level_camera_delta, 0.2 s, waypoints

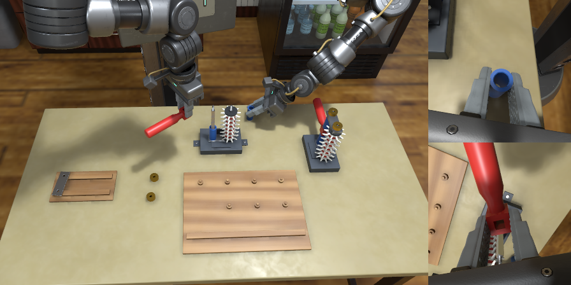R -68 709 650, 0 100 0, -62 0 79, 23. L 137 872 798, -70 71 11, 16 0 99, 21. Base. Camera 1672, 1 80 60, 100 -2 0

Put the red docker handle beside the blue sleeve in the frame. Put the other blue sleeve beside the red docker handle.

R522492510499521499477 L500500500500500500479 B500500500
